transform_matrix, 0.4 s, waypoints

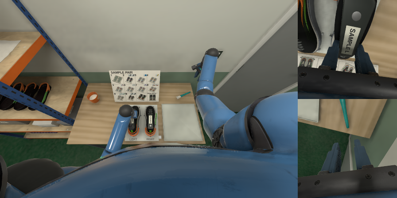R 598 -508 231, 0 0 -100, 97 25 0, 30. L 394 62 135, 21 -4 -98, 17 99 -1, 36. Base. Head -10 60. Camera 97 -12 892, 49 -9 -87, -18 -98 0
right matrix: -0.252 0.968 0.000 0.598 0.968 0.252 0.001 -0.508 0.001 0.001 -1.000 0.231; gripper: 0.030
left matrix: -0.963 0.167 0.213 0.394 0.162 0.986 -0.041 0.062 -0.217 -0.005 -0.976 0.135; gripper: 0.036
base: 0.000 0.000 0.000
head: -0.177 1.049

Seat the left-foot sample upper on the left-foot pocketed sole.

right matrix: -0.252 0.968 0.001 0.597 0.968 0.252 0.002 -0.508 0.001 0.001 -1.000 0.231
left matrix: -0.963 0.167 0.213 0.393 0.163 0.986 -0.040 0.062 -0.216 -0.004 -0.976 0.137; gripper: 0.026
head: -0.179 1.048
